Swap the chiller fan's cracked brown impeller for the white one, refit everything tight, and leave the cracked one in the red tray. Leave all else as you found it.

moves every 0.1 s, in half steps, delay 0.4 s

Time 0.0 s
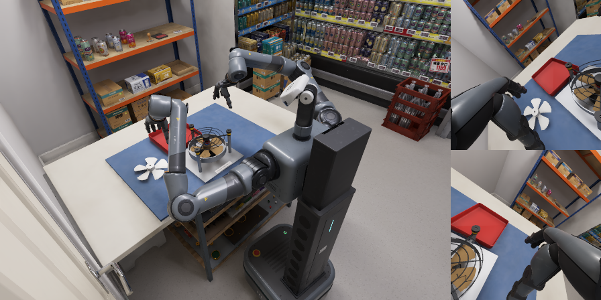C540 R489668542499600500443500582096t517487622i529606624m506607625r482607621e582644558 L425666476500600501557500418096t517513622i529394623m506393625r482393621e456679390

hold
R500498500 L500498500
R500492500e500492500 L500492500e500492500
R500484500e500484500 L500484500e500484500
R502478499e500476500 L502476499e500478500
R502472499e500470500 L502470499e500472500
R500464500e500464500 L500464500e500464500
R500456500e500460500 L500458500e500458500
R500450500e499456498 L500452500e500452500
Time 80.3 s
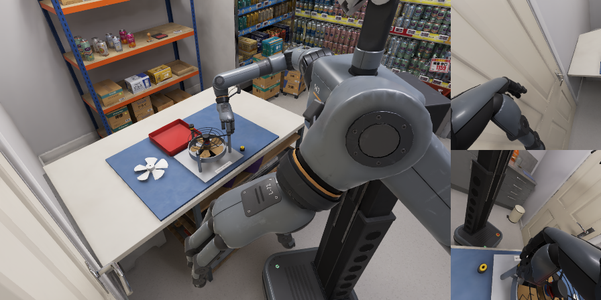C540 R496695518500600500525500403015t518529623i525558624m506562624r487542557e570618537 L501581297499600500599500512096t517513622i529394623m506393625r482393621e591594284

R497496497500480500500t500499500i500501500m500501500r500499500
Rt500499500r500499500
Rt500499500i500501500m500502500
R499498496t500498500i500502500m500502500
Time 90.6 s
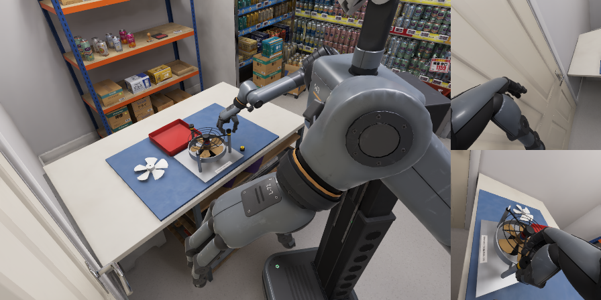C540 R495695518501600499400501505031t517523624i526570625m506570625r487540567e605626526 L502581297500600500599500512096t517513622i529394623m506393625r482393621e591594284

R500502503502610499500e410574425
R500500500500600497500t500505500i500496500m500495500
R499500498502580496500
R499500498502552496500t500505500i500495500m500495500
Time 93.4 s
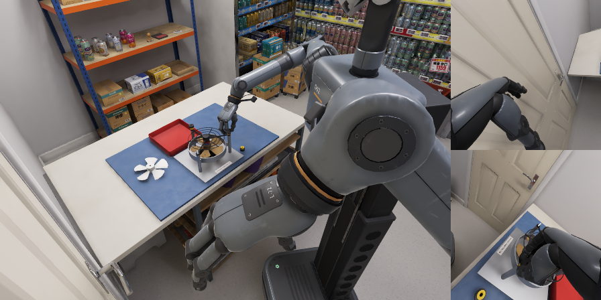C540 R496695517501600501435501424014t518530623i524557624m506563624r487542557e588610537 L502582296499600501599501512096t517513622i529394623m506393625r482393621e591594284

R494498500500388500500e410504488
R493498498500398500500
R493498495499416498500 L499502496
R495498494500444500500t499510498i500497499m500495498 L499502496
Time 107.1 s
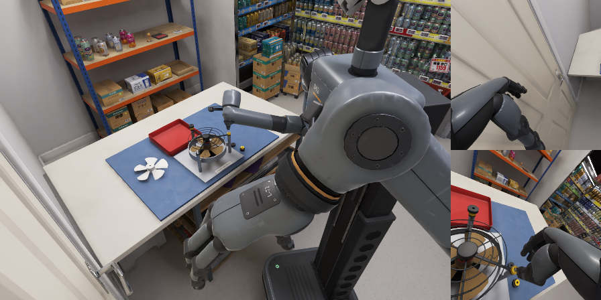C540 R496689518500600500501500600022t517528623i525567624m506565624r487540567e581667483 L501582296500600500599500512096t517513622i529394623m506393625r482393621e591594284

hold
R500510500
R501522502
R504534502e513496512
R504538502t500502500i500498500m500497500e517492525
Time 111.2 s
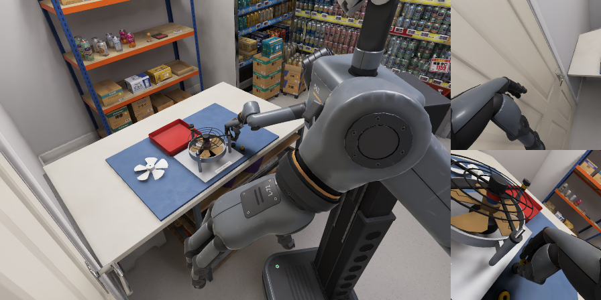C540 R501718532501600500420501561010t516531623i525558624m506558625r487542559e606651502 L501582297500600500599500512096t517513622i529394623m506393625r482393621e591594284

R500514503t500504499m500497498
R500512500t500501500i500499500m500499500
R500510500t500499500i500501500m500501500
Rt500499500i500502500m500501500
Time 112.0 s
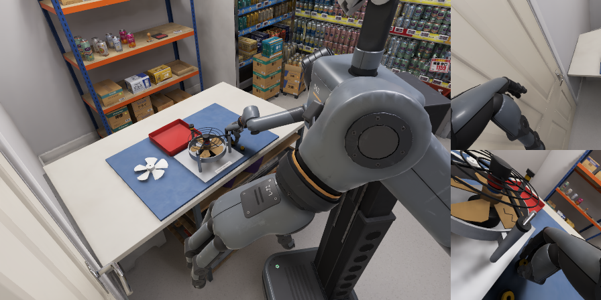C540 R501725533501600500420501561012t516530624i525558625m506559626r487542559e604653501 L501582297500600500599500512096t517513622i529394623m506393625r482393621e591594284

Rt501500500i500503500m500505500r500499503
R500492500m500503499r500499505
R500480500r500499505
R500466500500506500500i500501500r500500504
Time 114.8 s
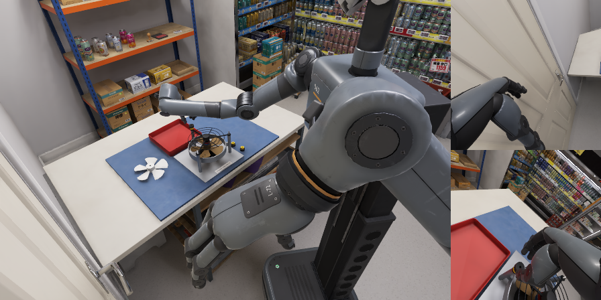C540 R447687532501600500562500578030t517524624i526570624m506570625r487540566e516643485 L501582297500600500599500512096t517513622i529394623m506393625r482393621e591594284

R500530500t500507500i500496500m500495500
R497518500i500496500m500495500
R500508500t500500499i500496500m500495500
Rt500499500i500496500m500495500
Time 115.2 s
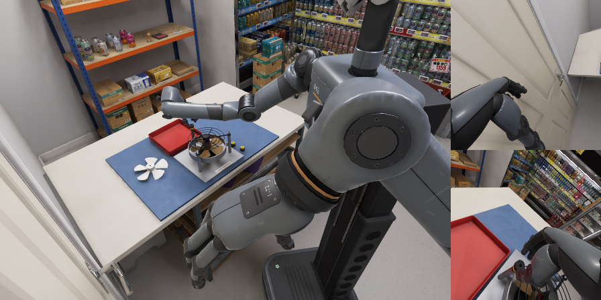C540 R449692531501600500562500578030t517524624i526570624m506570625r487540566e518645485 L501582297500600500599500512096t517513622i529394623m506393625r482393621e591594284

Ri500496500m500500499
Ri500495500m500501500
Ri500495500
Rt501507499i500499500m500497500
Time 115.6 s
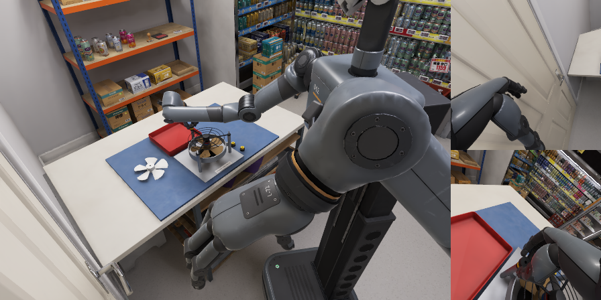C540 R449696531501600500562500578021t517528624i525566624m506565625r487540566e518645484 L501582296500600500599500512096t517513622i529394623m506393625r482393621e591594284

R499500498500496500500t501513497i500497498m500494498r500500498
R499500498500476500500t502522493i499492496m500490496r500500497
R498498501500452500500t503526490i499487495m500488494
R498498501501426502500t502520493i499489496m500490496r500500497
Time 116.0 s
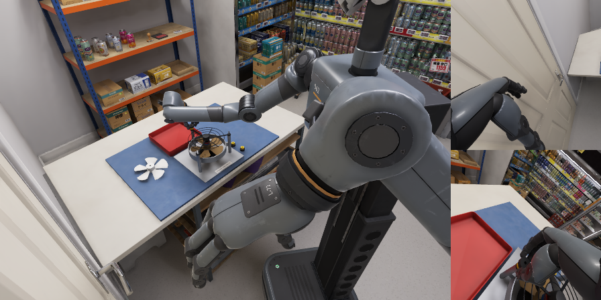C540 R449696532501600500562500578022t517525624i525562625m506564625r487540566e518645484 L501582297500600500599500512096t517513622i529394623m506393625r482393621e591594284

R498498501501406502500t502521493i499487496m500489496r500500497e591548543
R497498500500398500500t502524491i499486495m500488495r500500497
R496498501500398500500t503528489i499485495m500487494r500500497
R496498498498396501500t503529489i499485495m500486494
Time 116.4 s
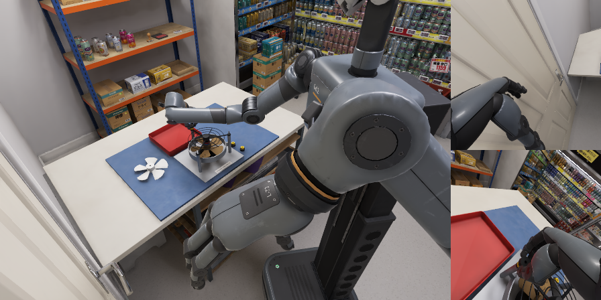C540 R449696531501600500547500588016t517530623i525563624m506562624r487540564e523649485 L501582296500600500599500512096t517513622i529394623m506393625r482393621e591594284

R496498498498396501500m500487494r500501497e578500565
R496498498498396501500
R496498498498398501500
R495498497498398501500t503530488r500501499
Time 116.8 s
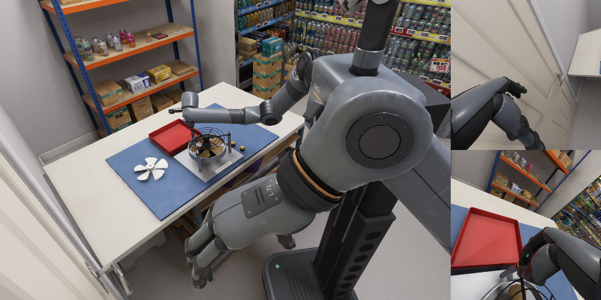C540 R449696532501600500478500597016t517529623i525562624m506561624r487540560e542658494 L502581297500600500599500512096t517513622i529394623m506393625r482393621e591594284

R496498495498398501500
R496498495498398501500
R495498494498398501500 L497502497
R496498495498398501500
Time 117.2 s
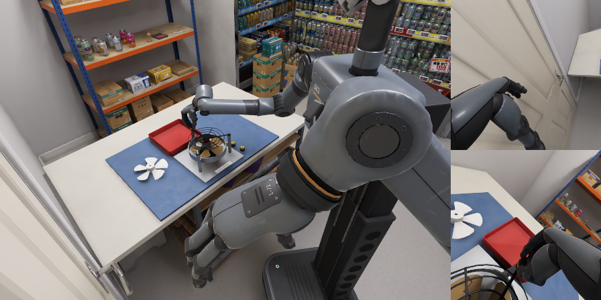C540 R449696532501600500416501554016t517529623i525562624m506561624r487541557e557656508 L502581297500600500599500512096t517513622i529394623m506393625r482393621e591594284

R496498495497398500500
R497496497497398500500
R497496497498402501500
R497496497498418501500 L496502498
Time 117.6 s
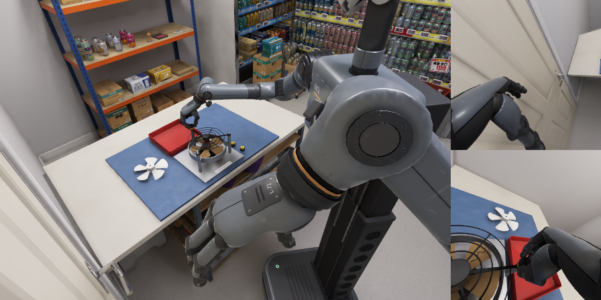C540 R448696532501600501402501480016t516529623i525561624m506561624r487542557e558644521 L502581297499600500599501512096t517513622i529394623m506393625r482393621e591594284

R497496497499438498500t502524492i499490496m500491496
R497496497499464498500t500508498i500496499m500497499 L499500498
Rt499499500i500501500m500501500
Rt499499500m500502500
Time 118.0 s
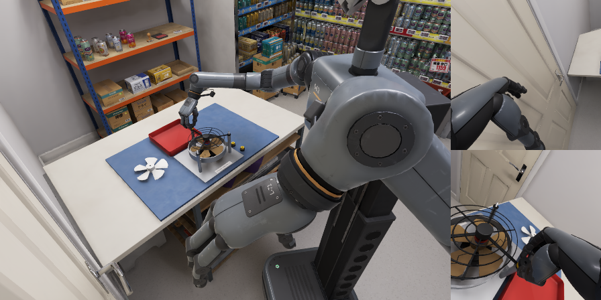C540 R449696532500600501442501419016t517529623i525561624m506560624r487542557e541634522 L502581297499600500599501512096t517513622i529394623m506393625r482393621e591594284

Rt499499500i500501500m500502500
Rt499499500i500502500m500503500
Rt500497499i501506500m500506500r500499502
Rt500497499m500507500r500499505
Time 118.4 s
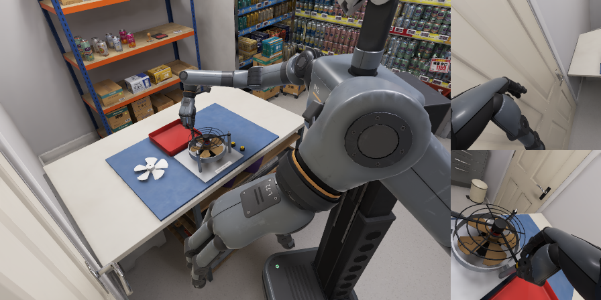C540 R449696531500600500469500405018t518527624i525562624m506561624r487542557e529630517 L501582297500600500599500512096t517513622i529394623m506393625r482393621e591594284

Ri500504500r500499505
Rt500501500i500502500r500499506 L500500500
Rr500499505
R501500502
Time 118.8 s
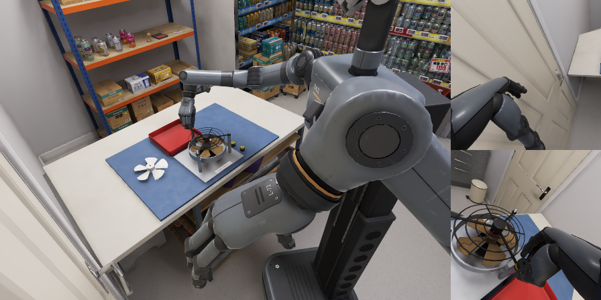C540 R448696531500600500469500405025t517523624i525565624m506565624r487542557e529630517 L501581297500600500599500512096t517513622i529394623m506393625r482393621e591594284

Rr500500502
R500500500
hold
R499500498500504500500
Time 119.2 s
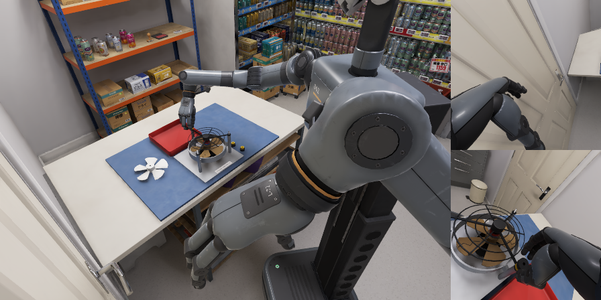C540 R448696531500600500469500405030t517523623i526570624m506570624r487540564e529630517 L501582297500600500599500512096t517513622i529394623m506393625r482393621e591594284

R502500499500524500500
R503502500500546500500
R504502502500572500500
R501500502500592500500
R500500500500600500500
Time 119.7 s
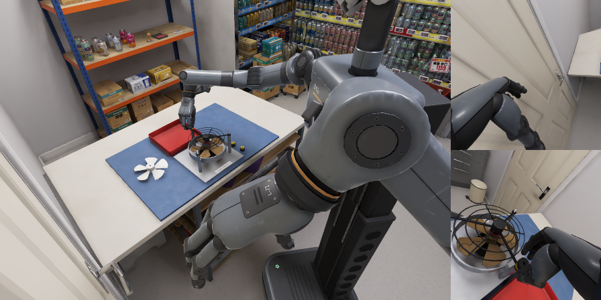C540 R448696531501600500467500405030t517523623i526570624m506570624r487540566e529630517 L501582297500600500599500512096t517513622i529394623m506393625r482393621e591594284

R499500498500602500500e581536501
R496500498500602500500
R494500500501602502500
R496500501501602502500e516560449
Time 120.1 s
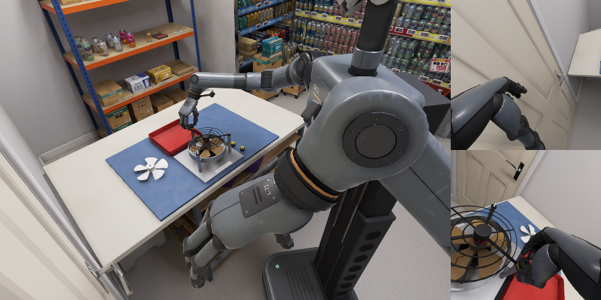C540 R449696532501600500426501433030t517523623i526570624m506570624r487540566e547636523 L501581297500600500599500512096t517513622i529394623m506393625r482393621e591594284

R497500503501604502500 L500500500
R498500501503604500500
R498500501503602500500
R498500501502602499500
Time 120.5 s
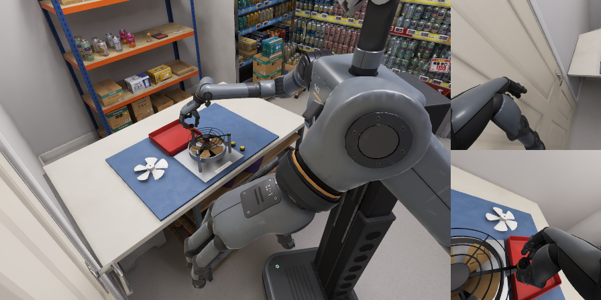C540 R448695532501600499400501503030t517523623i526570624m506570624r487540566e560645521 L501582297500600500599500512096t517513622i529394623m506393625r482393621e591594284

R500502503502604499500
R501502502503604497500e416496441
R501500502503604497500
R500498500502604499500
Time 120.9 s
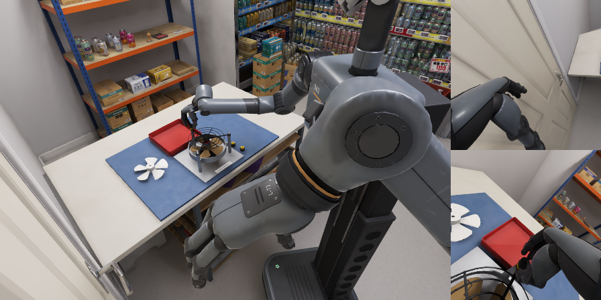C540 R448695533500600499430501572030t517523623i526570624m506570624r487540566e555656506 L501581297500600500599500512096t517513622i529394623m506393625r482393621e591594284

R502500499500600497500t500502500i500498500m500498500
R503500497500584497500t500505500i500496500m500496500
R503498497500564497500
R502498499499536498500t500499500i500496500m500496500
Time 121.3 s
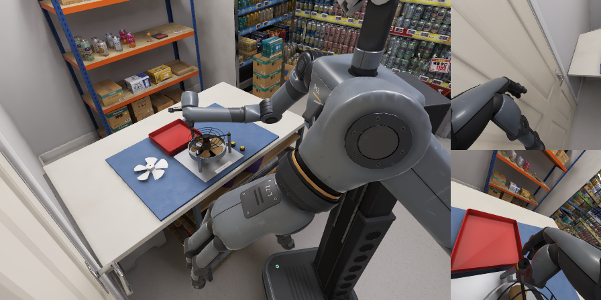C540 R449696533499600500500500600030t517523623i526570624m506570624r487540566e538656494 L501582297500600500599500512096t517513622i529394623m506393625r482393621e591594284

Ri500496500m500496500
Ri500496500m500496500
R502500499502496499500i500496500m500496500
R499500498502476499500i500496500m500496500
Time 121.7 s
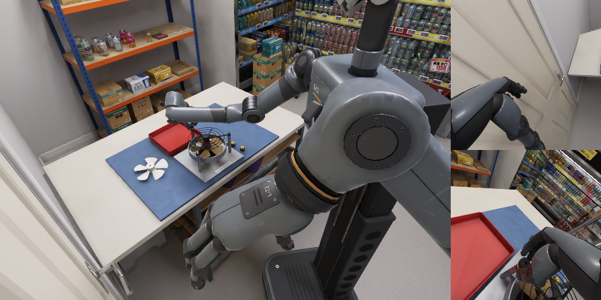C540 R449696532500600500558500581024t516526624i525567624m506566624r487540566e520647486 L501582296500600500599500512096t517513622i529394623m506393625r482393621e591594284

R499500498500450500500i500496500m500496500
R499500498500424500500t501505500i500499500m500499500e573548535
R499500498500408500500t501512498i500496498m500497498r500500498
R497502497500398500500t502518496i499492497m500494497r500500497
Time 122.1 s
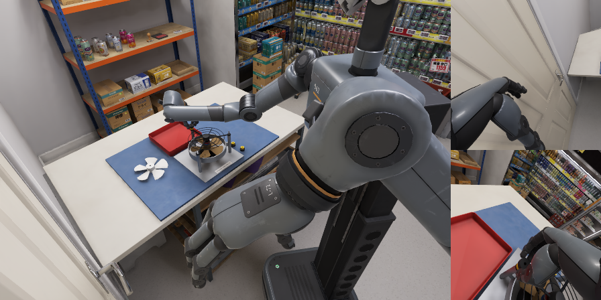C540 R449696532500600500562500579022t516524623i525562624m506562624r487540566e519646485 L501581297500600500599500512096t517513622i529394623m506393625r482393621e591594284

R499502498500398500500t501518495i499491496m500493496
R499500498500396500500t501518495i499489497m500491497r500500497e587508562
R497500497500398500500r500500497
R497500497497398500500
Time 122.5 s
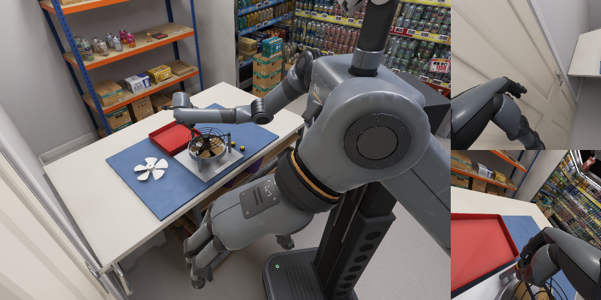C540 R449696532501600500515500599019t517526624i525562625m506561624r487540566e533654491 L501582297500600500599500512096t517513622i529394623m506393625r482393621e591594284

R500502497497398500500r500500497
R500502497498398501500e537456569
R500502497500398500500
R502502496499398498500m500492496r500501498
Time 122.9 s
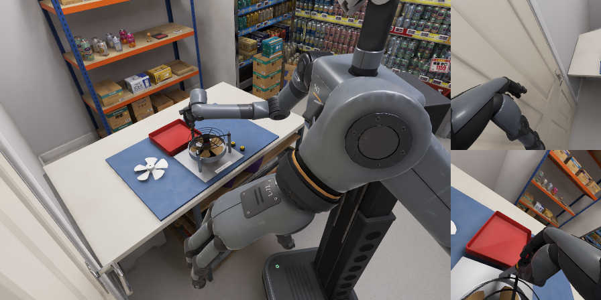C540 R448695533501600501442500582017t517527623i525561625m506560624r487540562e552657503 L501582297500600500599500512096t517513622i529394623m506393625r482393621e591594284

R502502496497398500500
R503502497497398500500
R503502497498398501500r500501499
R503502497500398500500
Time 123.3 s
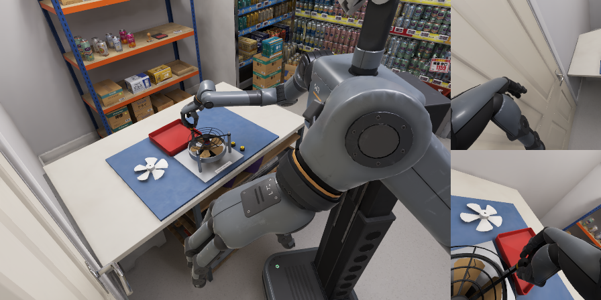C540 R448695533501600501402501518017t517527623i525561625m506560624r487540559e560648517 L501581297500600500599500512096t517513622i529394623m506393625r482393621e591594284

R502500499500400500500
R502500499500416500500
R502500499498438501500t501513497i499492498m500494498
R502500499500466500500t500505499i500497499m500498499
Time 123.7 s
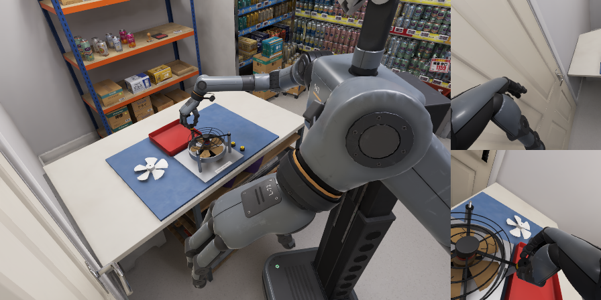C540 R448695532500600501416501445017t517527623i525561625m506559624r487542557e551637524 L502581297499600500599500512096t517513622i529394623m506393625r482393621e591594284

Rt500499500i500501500m500501500
Rt500499500
R500500500500500500500t500499500i500502500m500502500
Rt500499500i500503500m500503500
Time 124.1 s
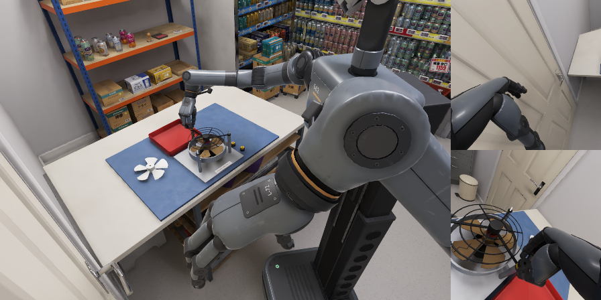C540 R449696531500600500463500407017t517527623i525561625m506560624r487542557e532630519 L501582297500600500599500512096t517513622i529394623m506393625r482393621e591594284

Rt500495500i501507500m500508500r500499502
Ri501507500m500508500r500499505
Rt500498500r500499505
R501500502t500502500r500499506
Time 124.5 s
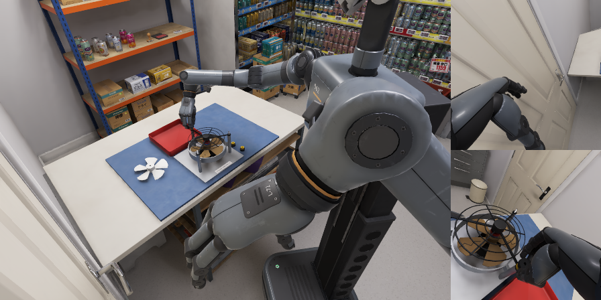C540 R449695531500600500468500405021t517524624i525562625m506561624r487542557e530629518 L501582297500600500599500512096t517513622i529394623m506393625r482393621e591594284

Rr500499505
hold
Rt500501500r500500502
hold
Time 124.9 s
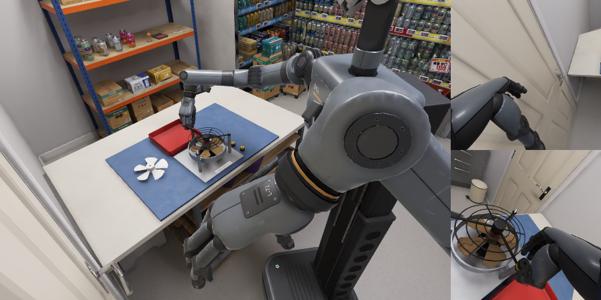C540 R449696531500600500468500405033t517520624i526570625m506569624r487541561e530629518 L501582297500600500599500512096t517513622i529394623m506393625r482393621e591594284

hold
R500500500500524500500
R500502500500550500500
R503502500500574500500
R500500500500592500500
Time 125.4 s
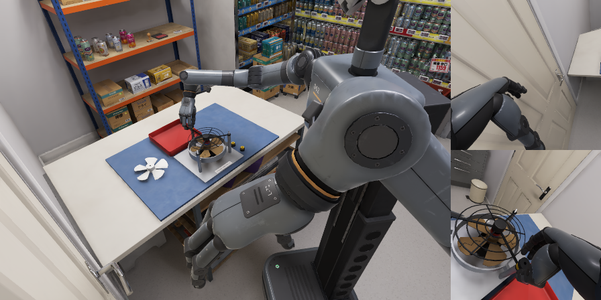C540 R449696531500600500468500405031t517523624i526570625m506570624r487540566e530629518 L501582297500600500599500512096t517513622i529394623m506393625r482393621e591594284

R499498498500598500500e591530519
R497498497498598501500
R497500497498596501500
R496500498500598500500e539546474
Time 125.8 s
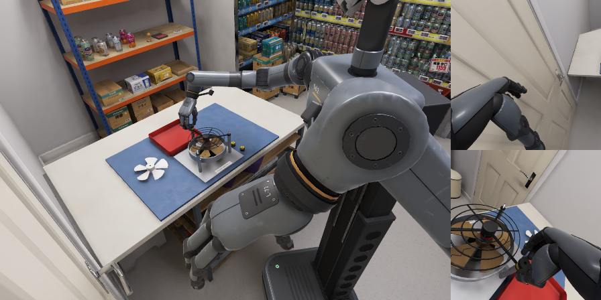C540 R448696532501600501439501421031t517523624i526570625m506570624r487540567e542634523 L501582297500600500599500512096t517513622i529394623m506393625r482393621e591594284

R494500500501598502500
R496500501501602502500
R497500503501604502500
R498500501503604500500
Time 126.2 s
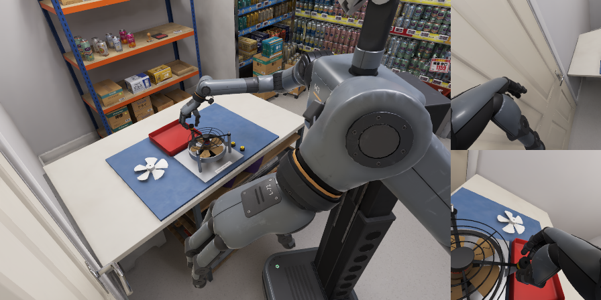C540 R449695532501600500402501482031t517523624i526570625m506570624r487540567e558639524 L501581297500600500599500512096t517513622i529394623m506393625r482393621e591594284

R498500501503604500500
R498500501502602499500
R500500500502604499500
R500500500502604499500
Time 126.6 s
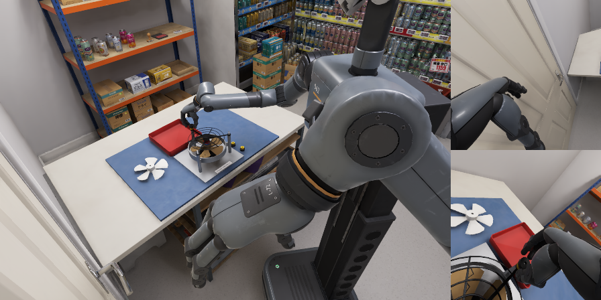C540 R448695533500600499416501554031t517523624i526570625m506570624r487540567e558651513 L501581297500600500599500512096t517513622i529394623m506393625r482393621e591594284

R502500499500604497500
R502498499500602497500t500502500i500497500m500499501e401458451
R500498497500588497500t500506500i499494500m500496501
R502498499500568497500i499494500m500495500
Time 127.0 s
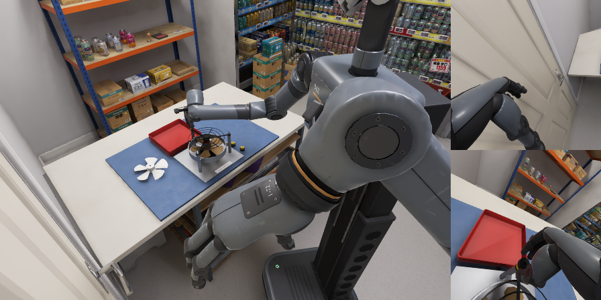C540 R449695533499600499477501597031t517523624i526570625m506570624r487540567e544656499 L501582297500600500599500512096t517513622i529394623m506393625r482393621e591594284

R503500497502540499500t500501500i499493500m500494500
Rt500499500i499493500m500494500
Ri499493500m500494500
Ri500499499m500494499
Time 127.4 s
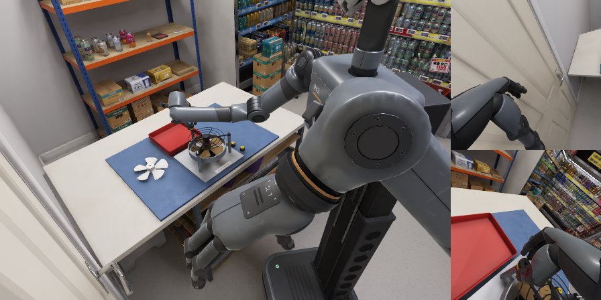C540 R449696532500600499548501588027t517524624i525567625m506569625r487540567e524649489 L501582297500600500599500512096t517513622i529394623m506393625r482393621e591594284

R499500498499480498500t501508498i500496498m500498498
R499500498499456498500t501516496i499493497m500496497r500500497
R499500498500430500500t501518495i499491497m500495497
R499498498501410502500t501514497i499492498r500500497
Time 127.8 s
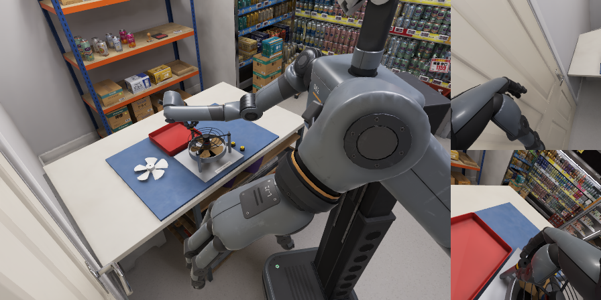C540 R449696532500600500562500578020t517525624i525561626m506562625r487540567e519646487 L501582297500600500599500512096t517513622i529394623m506393625r482393621e591594284

R500498500500400500500t501514497i499491498r500500497e594534556
R500500500500398500500t501516496i499490497m500493497r500500497
R500500497500396500500t501518495m500492497r500500497
R500500497500396500500t502519494i499489496r500500497
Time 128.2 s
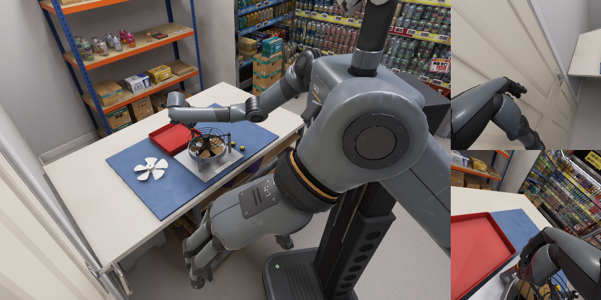C540 R449696532501600500536500593017t517527623i525560625m506561624r487540564e528651490 L501582297500600500599500512096t517513622i529394623m506393625r482393621e591594284

R500500497497398500500e568480565
R502500499497400500500r500501498
R502500499498398501500
R502500499498398501500
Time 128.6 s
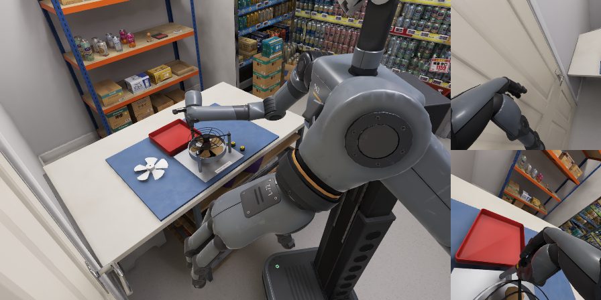C540 R448695532501600500462500593017t517528624i525560625m506561624r487540561e547656501 L501581297500600500599500512096t517513622i529394623m506393625r482393621e591594284

R502502499497400500500m500491496r500501499
R502502499497402500500
R502500499499404498500
R501500502499404498500
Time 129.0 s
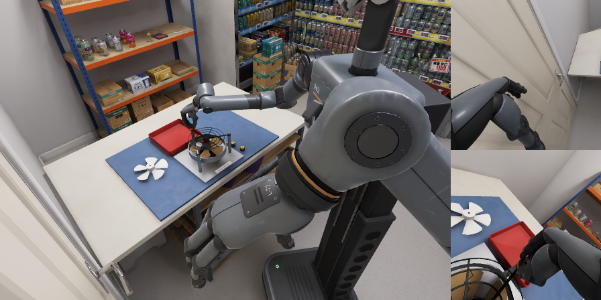C540 R448695532501600501409500540016t517528623i525560625m506562625r487541558e560650515 L501581297500600500599500512096t517513622i529394623m506393625r482393621e591594284

R501500502498402501500
R501500502498400501500
R501498502500410500500
R500498500500428500500t502517495i499490496m500492497r500501499
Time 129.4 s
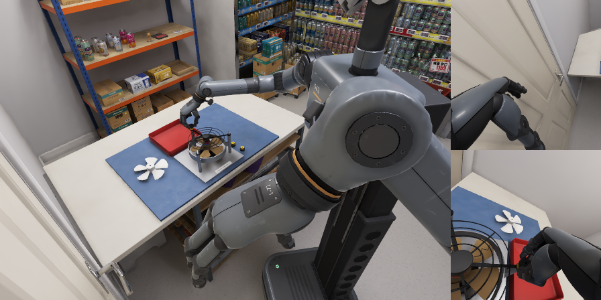C540 R448695532501600501405501468016t516528623i525559625m506561624r487542557e556637525 L501581297499600500599500512096t517513622i529394623m506393625r482393621e591594284

R500498500500454500500t501509498i500495499m500496499
R500498500500480500500t499500500i500501500m500501500r500499500
Rt499499500i500501500r500499501
Rt500499500i500502500m500502500
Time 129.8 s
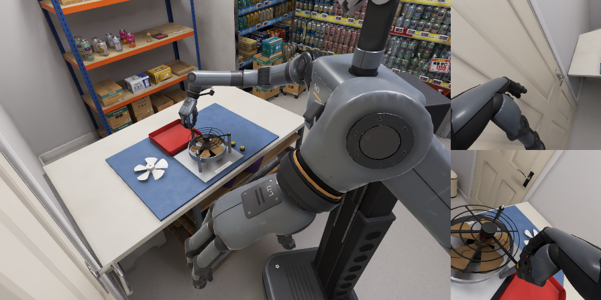C540 R449696531500600500449500414016t517528623i525559625m506561624r487542557e538631522 L501582297499600500599500512096t517513622i529394623m506393625r482393621e591594284

Rt500499500i500502500m500502500
Rt500498500i500503500m500504500
Rt500495500i501509500m500507500r500499504
Rr500499505
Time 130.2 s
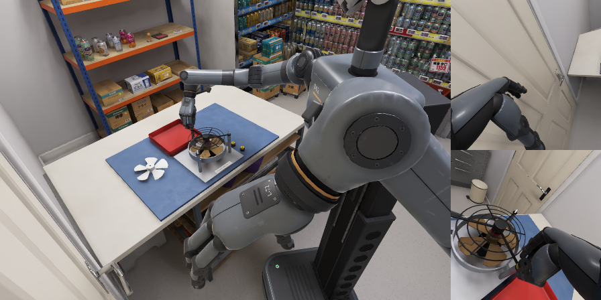C540 R449695531500600500469500405020t517525624i525561625m506562625r487542557e530629519 L501582297500600500599500512096t517513622i529394623m506393625r482393621e591594284

Rt500499500r500499506
Rt500502500r500499505
Rr500500504
Ri500500499
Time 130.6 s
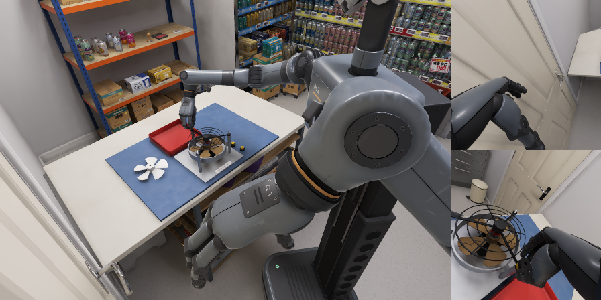C540 R449695531500600500469500405024t517524624i525564625m506565625r487542557e530629519 L501582297500600500599500512096t517513622i529394623m506393625r482393621e591594284

hold
Rr500500501
hold
R500500500500516500500
